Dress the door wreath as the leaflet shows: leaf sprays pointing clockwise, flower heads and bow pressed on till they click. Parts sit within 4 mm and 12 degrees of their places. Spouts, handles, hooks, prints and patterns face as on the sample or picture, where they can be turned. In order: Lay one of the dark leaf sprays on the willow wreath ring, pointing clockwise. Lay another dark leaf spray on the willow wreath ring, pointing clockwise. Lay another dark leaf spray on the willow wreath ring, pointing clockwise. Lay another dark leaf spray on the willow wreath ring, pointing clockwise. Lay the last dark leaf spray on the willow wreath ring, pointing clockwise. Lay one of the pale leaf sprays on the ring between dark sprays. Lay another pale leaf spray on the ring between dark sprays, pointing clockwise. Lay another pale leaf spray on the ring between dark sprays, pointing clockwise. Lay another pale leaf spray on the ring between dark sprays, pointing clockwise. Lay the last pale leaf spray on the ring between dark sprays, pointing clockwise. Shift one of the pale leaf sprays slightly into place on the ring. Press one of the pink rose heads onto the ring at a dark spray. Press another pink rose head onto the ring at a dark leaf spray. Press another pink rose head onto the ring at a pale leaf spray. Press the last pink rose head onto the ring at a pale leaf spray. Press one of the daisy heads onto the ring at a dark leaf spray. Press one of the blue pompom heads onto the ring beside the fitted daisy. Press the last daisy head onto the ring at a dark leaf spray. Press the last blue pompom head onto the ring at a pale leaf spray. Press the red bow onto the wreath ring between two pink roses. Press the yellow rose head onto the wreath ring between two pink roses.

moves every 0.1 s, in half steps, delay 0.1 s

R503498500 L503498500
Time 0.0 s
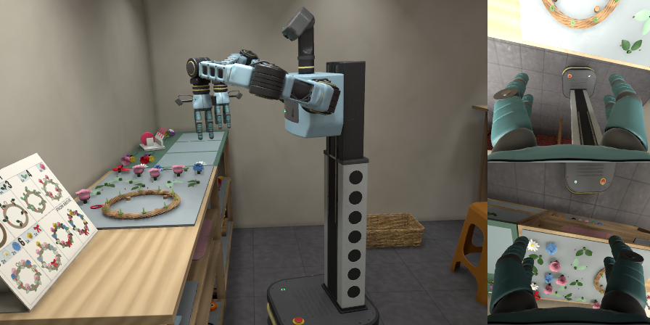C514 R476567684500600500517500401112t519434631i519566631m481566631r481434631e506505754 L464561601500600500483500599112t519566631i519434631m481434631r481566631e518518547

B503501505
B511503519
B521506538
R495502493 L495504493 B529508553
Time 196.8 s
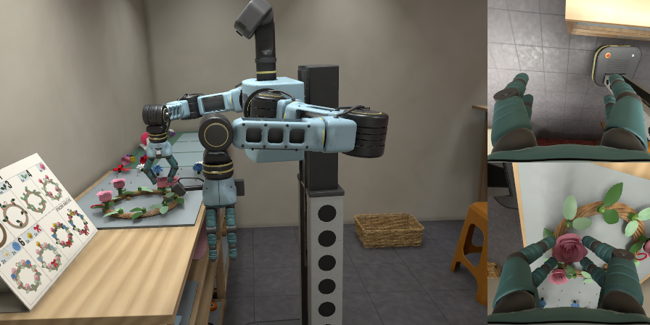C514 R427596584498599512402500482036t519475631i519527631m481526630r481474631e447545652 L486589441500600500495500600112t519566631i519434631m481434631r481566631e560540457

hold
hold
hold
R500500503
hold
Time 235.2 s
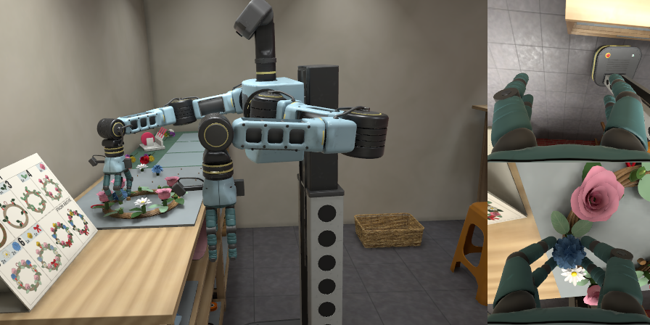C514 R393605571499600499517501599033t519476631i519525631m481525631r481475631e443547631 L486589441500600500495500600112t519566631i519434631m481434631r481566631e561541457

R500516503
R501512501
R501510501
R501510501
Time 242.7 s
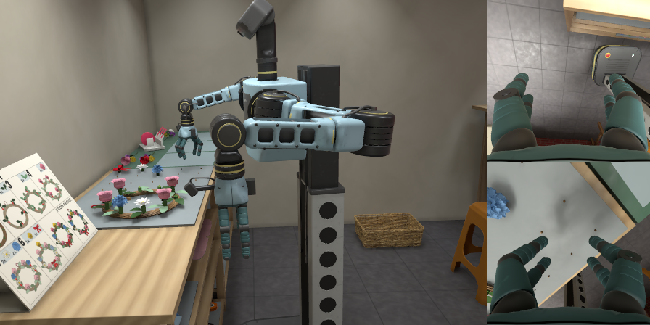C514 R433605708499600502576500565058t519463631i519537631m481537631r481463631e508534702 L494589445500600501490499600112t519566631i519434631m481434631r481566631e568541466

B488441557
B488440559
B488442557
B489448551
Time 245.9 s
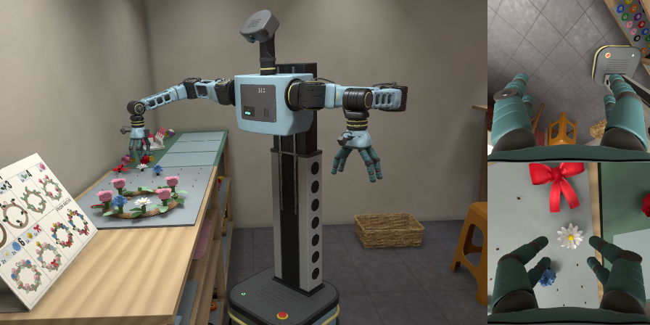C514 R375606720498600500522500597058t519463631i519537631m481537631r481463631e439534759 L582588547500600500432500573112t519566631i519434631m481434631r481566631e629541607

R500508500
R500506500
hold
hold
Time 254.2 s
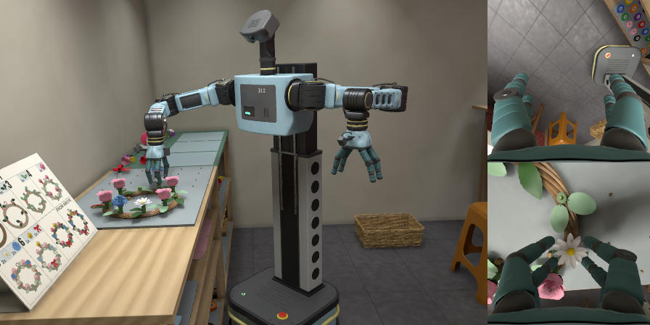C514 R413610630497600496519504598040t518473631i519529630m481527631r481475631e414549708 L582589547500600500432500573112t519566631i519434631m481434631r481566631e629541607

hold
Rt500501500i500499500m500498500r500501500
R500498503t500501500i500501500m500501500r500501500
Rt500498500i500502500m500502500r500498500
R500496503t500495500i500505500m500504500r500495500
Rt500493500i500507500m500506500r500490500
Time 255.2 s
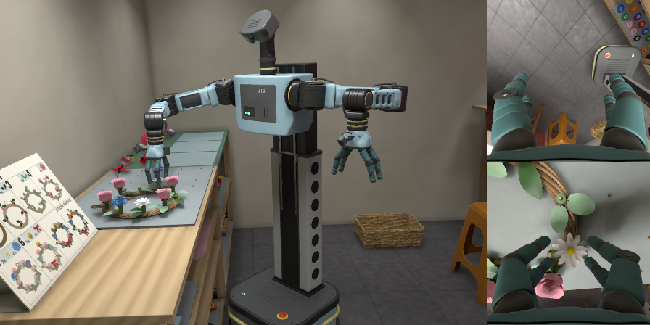C514 R413609630497600496519504598052t519466632i519534631m481533631r481467631e414548709 L582589547500600500432500573112t519566631i519434631m481434631r481566631e629541607

R500468503t500506500i500494500m500494500r500506500
R500470503t500512500i500488500m500488500r500512500
R497478503500500503500t500512500i500488500m500488500r500512500
R495488503500500506500t500513500i500487500m500488500r500513500
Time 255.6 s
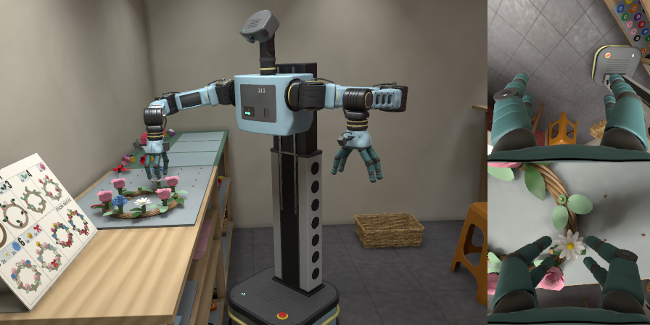C514 R413604630497600496519504598044t519470632i519530631m481530631r481470631e414547709 L582589547500600500432500573112t519566631i519434631m481434631r481566631e629541607

R492494503502500510500t500507499i500493499m500494499r500507499
R490498505502500513500i500494498m500494498r500506498
R488498505502500513500t500505500i500495500m500495500r500505500
R489500506502500513500t500504500
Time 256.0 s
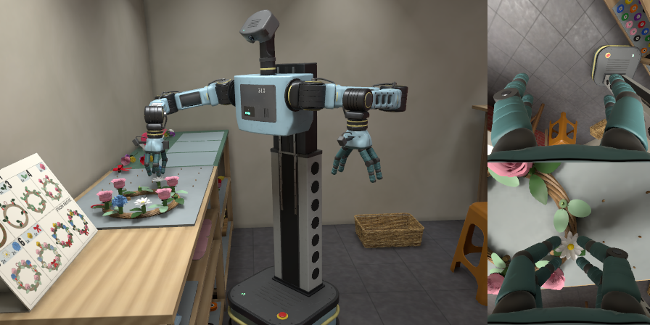C514 R412603631493600497519504598021t519482631i519519631m481519631r481481631e414546709 L582589547500600500432500573112t519566631i519434631m481434631r481566631e629541607

R489500506502500513500i500497501r500503501
R492500506501500511500t500502499i500497499m500498499r500503499
R493500505500500508500t500504498i500495498m500496498r500505498
Rt500501500i500499500m500499500r500501500
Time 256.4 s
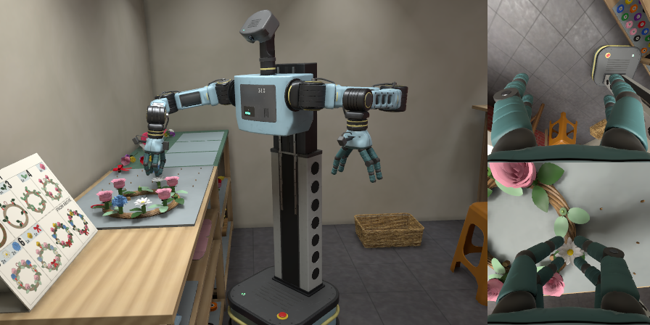C514 R410603631486599498518505598013t519486631i519515631m481515631r481485631e414546709 L582589547500600500432500573112t519566631i519434631m481434631r481566631e629541607

Rt500499501
hold
hold
hold
R501502501506500500500
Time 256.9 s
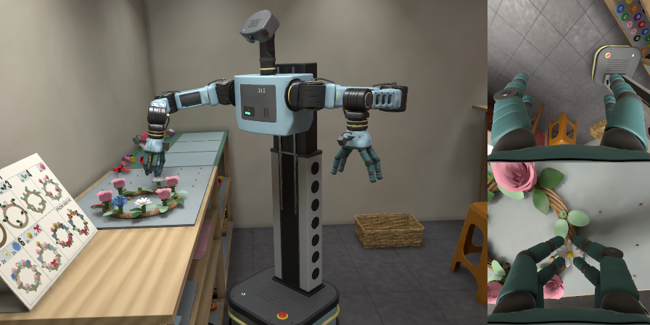C514 R409603632484599498518505598012t519486631i519514631m481514631r481486631e414546709 L582589547500600500432500573112t519566631i519434631m481434631r481566631e629541607

R501506499510500498500
R501508499
R500510500506500500500
R500510503
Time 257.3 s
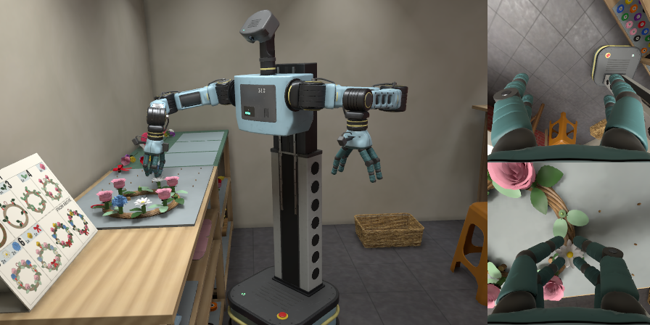C514 R409604631485599502518501598012t519486631i519514631m481515631r481486631e414546707 L582589547500600500432500573112t519566631i519434631m481434631r481566631e629541607

R500512503
R500512503
R500514503
R499514504
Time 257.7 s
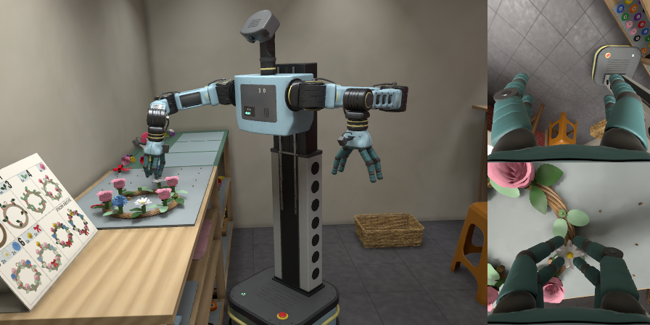C514 R409605631484599503518500598012t519486631i519514631m481514631r481485631e414546706 L582589547500600500432500573112t519566631i519434631m481434631r481566631e629541607

R499514504
Rm500500501
Rm500500501
hold
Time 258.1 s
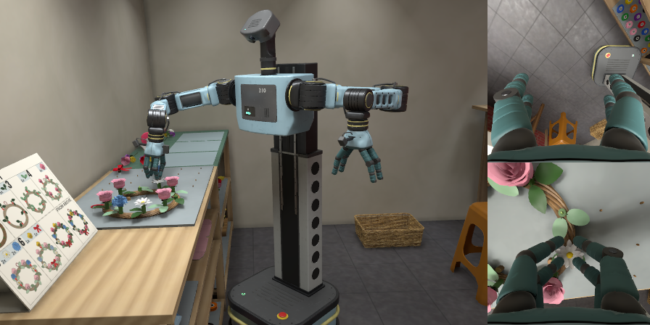C514 R410606631485599503518500598012t519486631i519514631m481514630r481485631e414547706 L582589547500600500432500573112t519566631i519434631m481434631r481566631e629541607

Rr500503500
hold
hold
Rm500501502r500504499
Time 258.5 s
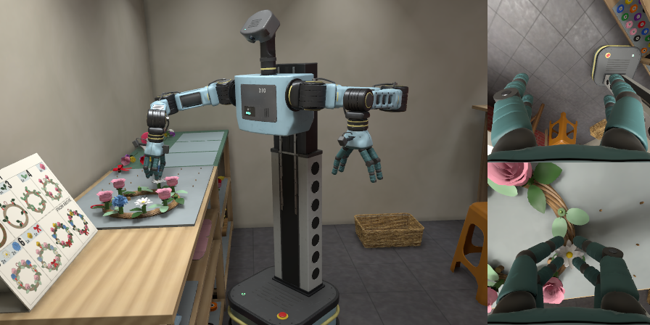C514 R409606631485599503518500598012t519486631i519514631m481513630r481484632e414547706 L582589547500600500432500573112t519566631i519434631m481434631r481566631e629541607

hold
Rm500502502
Rr500505499
R497508506t500488500i500512500m500515502r500492499
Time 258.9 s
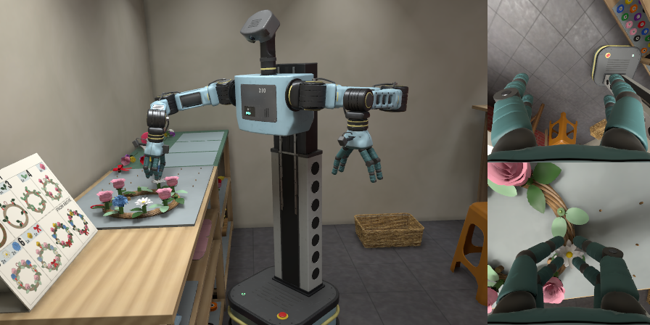C514 R409606631485599503518500598012t519486631i519514631m481513631r481484632e414547706 L582589547500600500432500573112t519566631i519434631m481434631r481566631e629541607

R498502514500500500500t500479500i500521500m500529500r500480498
R494498537499500499500m500532500r500476498
R488494570498500496500m500524498r500479498
R482494610498500493500m500505499r500492500
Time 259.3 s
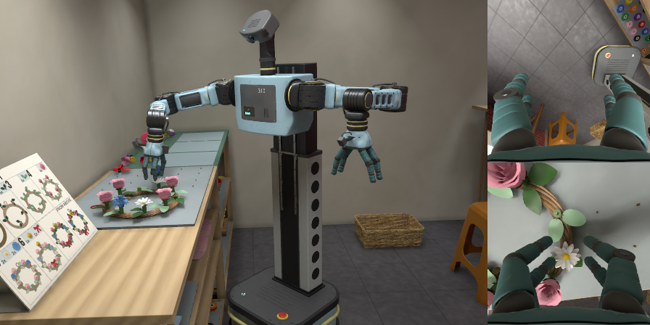C514 R409606634486599503518500598048t519467631i519531631m481538632r481467630e414547708 L582589547500600500432500573112t519566631i519434631m481434631r481566631e629541607

R474496646500502492500m500495500r500500501
R470498669498502490500
R468498680499502489500r500503501
R468500683498502487500
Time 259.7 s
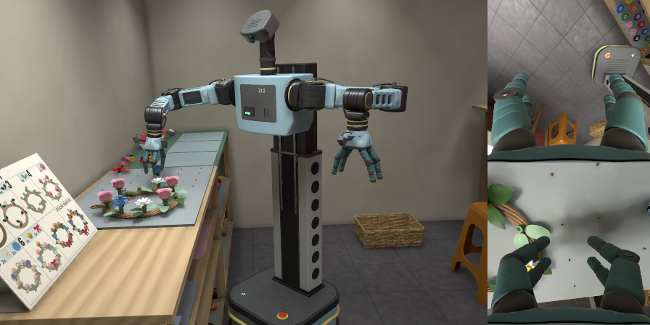C514 R404605657490599501519501598054t519465631i519535631m481537631r481464631e417544728 L582589547500600500432500573112t519566631i519434631m481434631r481566631e629541607

R466502685498502487500
R469504673499504489500
R473504656500502492500
R480504622501502493500e564476560
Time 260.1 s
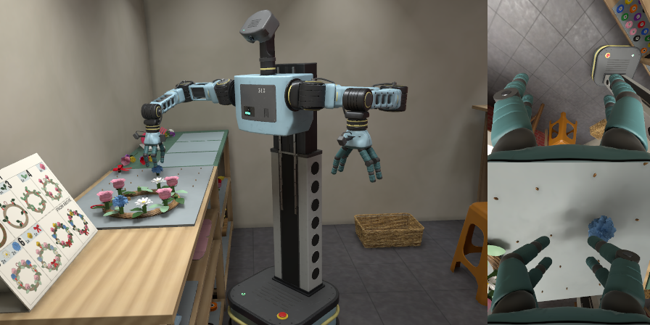C514 R399606686497600500520501598054t519465631i519535631m481536631r481465631e431537752 L582588547500600500432500573112t519566631i519434631m481434631r481566631e629541607

R486502582e542488534
R491502546
hold
R499502507
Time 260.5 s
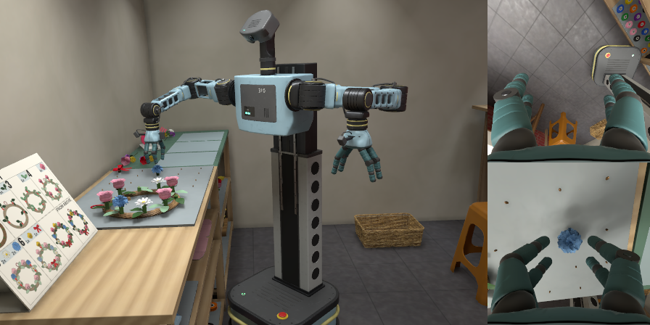C514 R397606699499600500521500598054t519465631i519535631m481536631r481465631e440534759 L582588547500600500432500573112t519566631i519434631m481434631r481566631e629541607

hold
R500500500499500499500
hold
hold
hold
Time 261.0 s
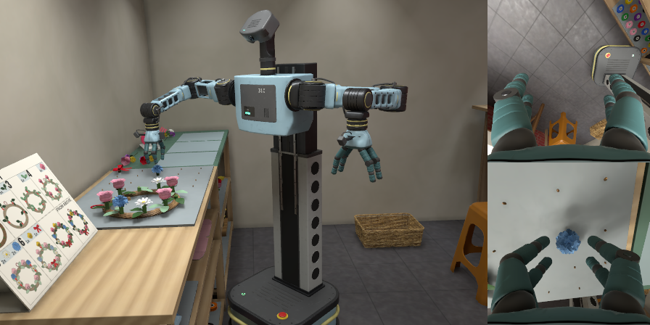C514 R397606700500600500521500598054t519465631i519535631m481536631r481465631e440534760 L582588547500600500432500573112t519566631i519434631m481434631r481566631e629541607

hold
hold
R501500499
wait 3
R506512500
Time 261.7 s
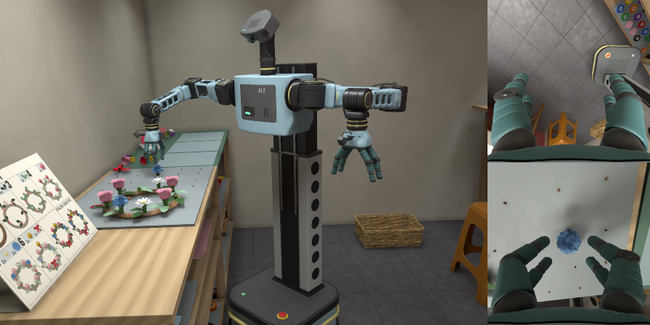C514 R397607699500600500521500598054t519465631i519535631m481536631r481465631e440534760 L582588547500600500432500573112t519566631i519434631m481434631r481566631e629541607

R510526498501498501500
R510540498
R510548498
R504544498
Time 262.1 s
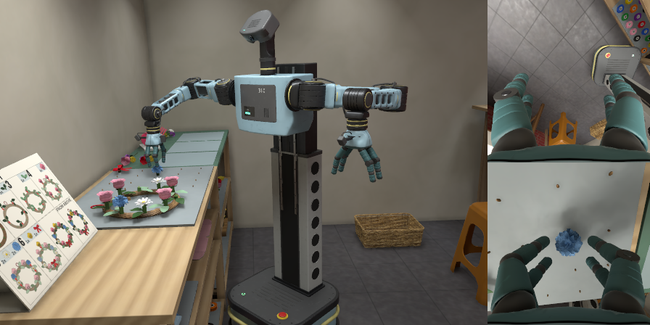C514 R398611699500600501520500598054t519465631i519535631m481536631r481465631e440534759 L582588547500600500432500573112t519566631i519434631m481434631r481566631e629541607

R503536500
R501526501
R501516501t500506500i500494500m500494500r500506500
R501510501t500512500i500488500m500488500r500512500
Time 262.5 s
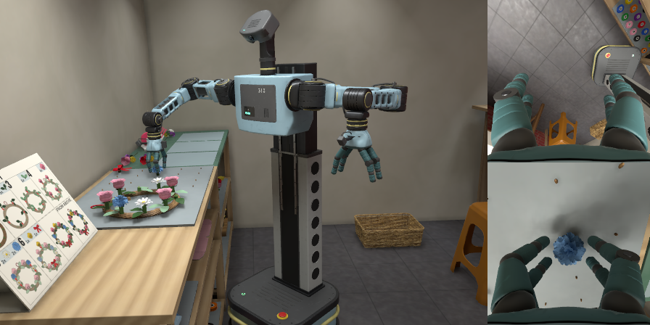C514 R398617699499600501520500598054t519465631i519535631m481536631r481465631e438535758 L582588547500600500432500573112t519566631i519434631m481434631r481566631e629541607

R500506500t500512500i500488500m500488500r500512500
R500504500t500513500i500488500m500487500r500512500
Rt500501499i500498499m500498499r500502499
Rt500502498i500495498m500496498r500502498
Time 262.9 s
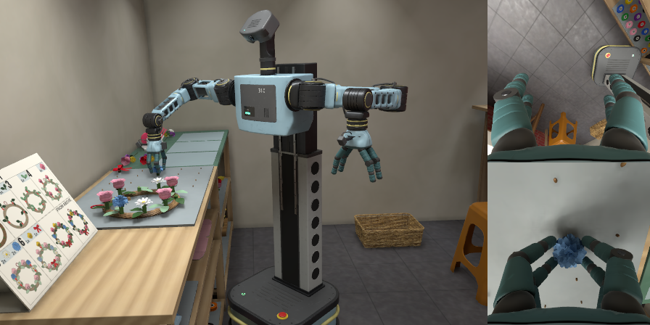C514 R398618699499600501520500598035t519476632i519526632m481526632r481476632e438535758 L582588547500600500432500573112t519566631i519434631m481434631r481566631e629541607

Rt500502498
Rm500497499r500502499
hold
hold
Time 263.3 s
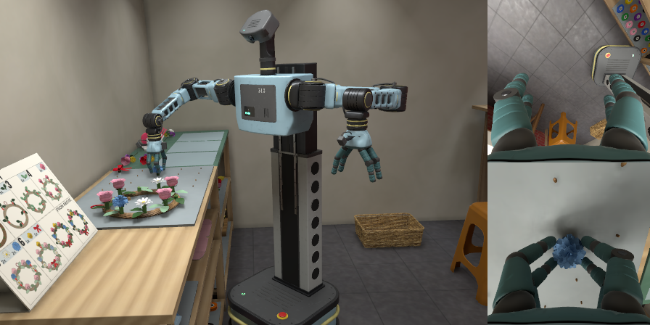C514 R398618699499600501520500598035t519475631i519525631m481525631r481475630e438535758 L582588547500600500432500573112t519566631i519434631m481434631r481566631e629541607

R500494500
R501486499499500499500
R501464490
R502444477
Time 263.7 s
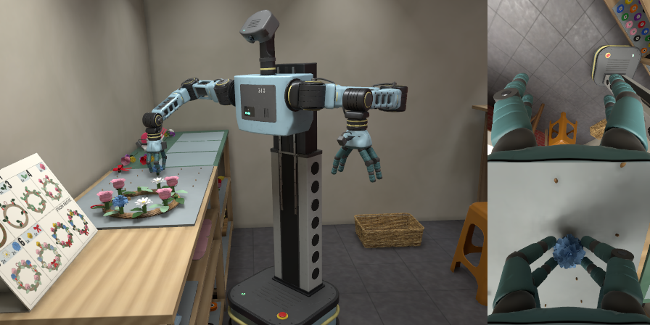C514 R398617699500600500520500598033t519476630i519525630m481525631r481475630e438535758 L582588547500600500432500573112t519566631i519434631m481434631r481566631e629541607

R500424449i500498500r500502500
R498416415
R497426380
R496444354
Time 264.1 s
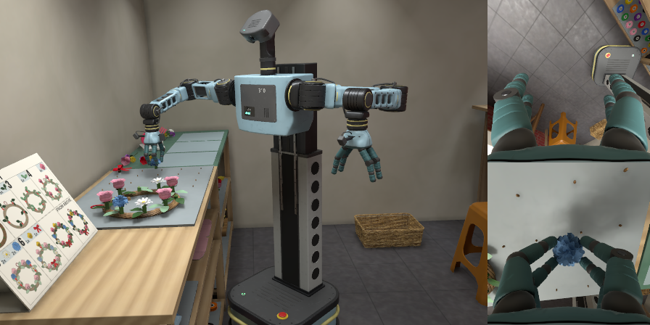C514 R398605690500600500520500598032t519477630i519524631m481524631r481475631e436535756 L582588547500600500432500573112t519566631i519434631m481434631r481566631e629541607

R495466340r500503499e411530386
R496482333499500501500r500502499e418528370
R498492334e428518361
R498496337e442518355
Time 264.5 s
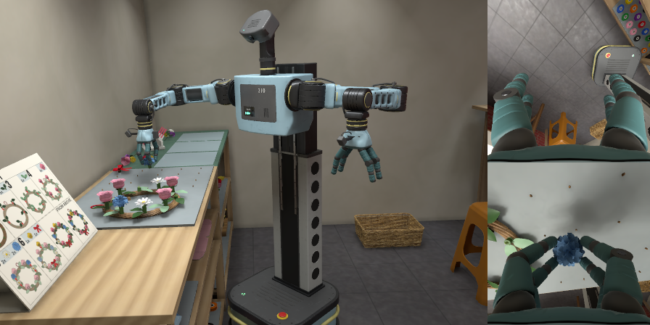C514 R397599664500600500520500598032t519477630i519524631m481524631r481476630e422540739 L582588547500600500432500573112t519566631i519434631m481434631r481566631e629541607

R499498357i500497499r500502500
R499500381
R500500419
R500500452i500498500
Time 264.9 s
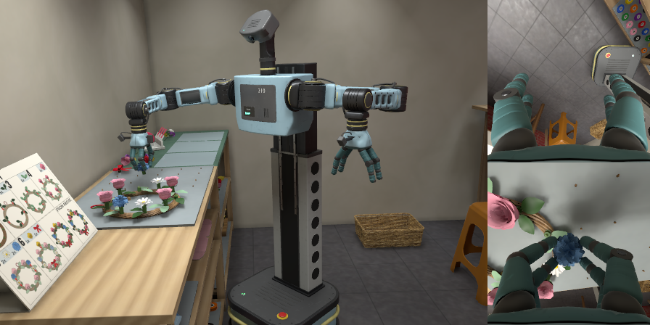C514 R397599641500600501520500598031t519477630i519524630m481524631r481476630e414543717 L582589547500600500432500573112t519566631i519434631m481434631r481566631e629541607

hold
Ri500499500
R500502500
hold
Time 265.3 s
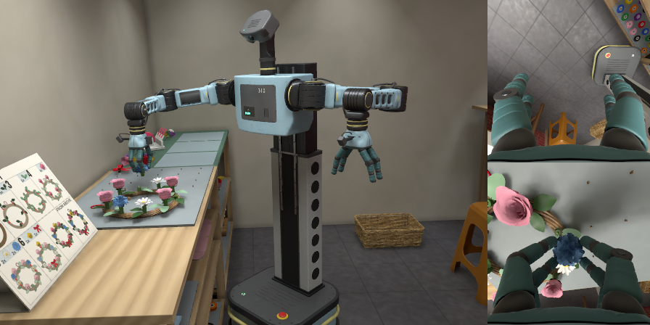C514 R397599636499600500520500598031t519477630i519524631m481524631r481476630e413543711 L582589547500600500432500573112t519566631i519434631m481434631r481566631e629541607

hold
hold
Ri500498499
hold
hold
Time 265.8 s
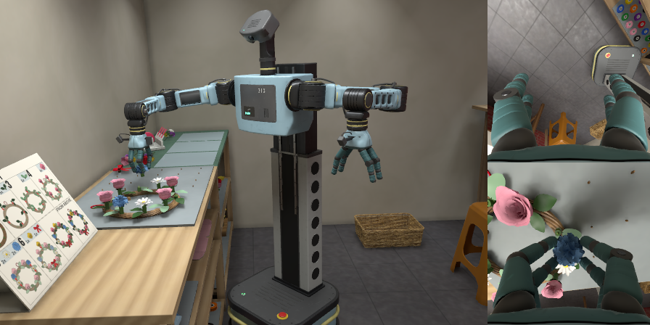C514 R397599636499600500520500598031t519477630i519524630m481524631r481476630e413543711 L582589547500600500432500573112t519566631i519434631m481434631r481566631e629541607

R500500503500498500500
R500500500m500498499
R495506490500496500500t500502500i500496499m500496499r500504499
R490514481501494501500
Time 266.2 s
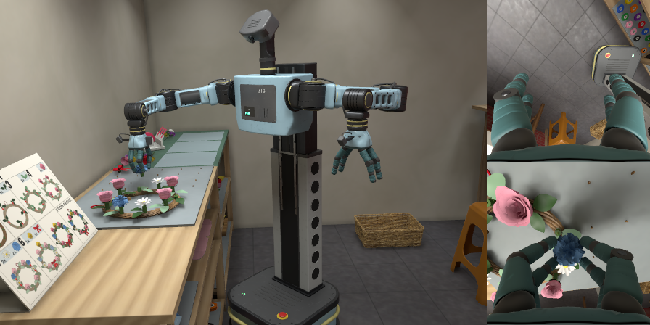C514 R396600636499600500519500598031t519477630i519524630m481524631r481476631e413543711 L582589547500600500432500573112t519566631i519434631m481434631r481566631e629541607

R487522472500492503500t500504500i500494499m500495499r500506499
R487526470500492503500
R490524478500494503500
R497518489m500495499
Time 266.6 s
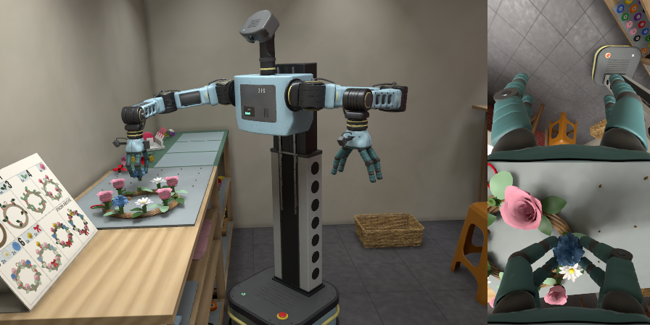C514 R394603632499600500515500599030t519478631i519523630m481524630r481477631e413544707 L582589547500600500432500573112t519566631i519434631m481434631r481566631e629541607

R499512499
R500510503
R500510503
R501512501
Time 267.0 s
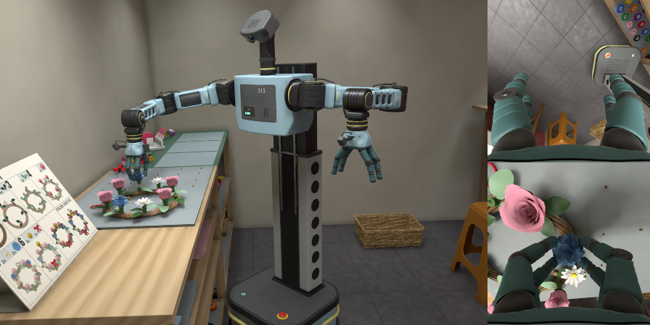C514 R394606631498600501514500599030t519477631i519524630m481524630r481476631e413545705 L582589547500600500432500573112t519566631i519434631m481434631r481566631e629541607

R500512500
R501510501
R500508503
R500508503
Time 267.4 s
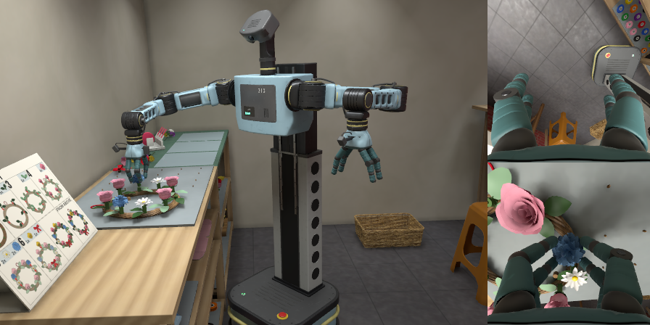C514 R394607630498600500514500599030t519477631i519524631m481524630r481476631e414546704 L582589547500600500432500573112t519566631i519434631m481434631r481566631e629541607

R500510503i500493499r500507498
Rt499504499m501494499r501508498
Rt499505499i501491498m501492499r501510498
Rt499506498m501492498r501510497
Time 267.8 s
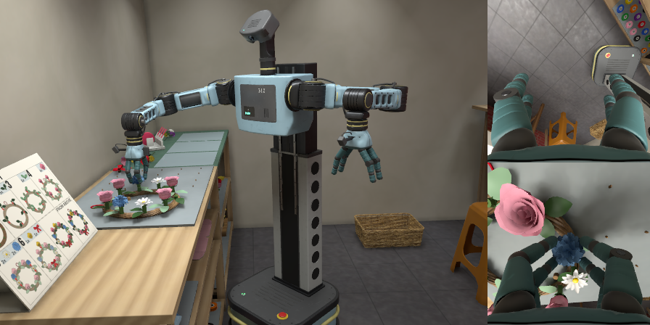C514 R394608630498600500514500599030t519477631i519524631m481523631r481476631e414546704 L582589547500600500432500573112t519566631i519434631m481434631r481566631e629541607

R503504505
hold
hold
Rt500507498i501488496m501489497r501513496
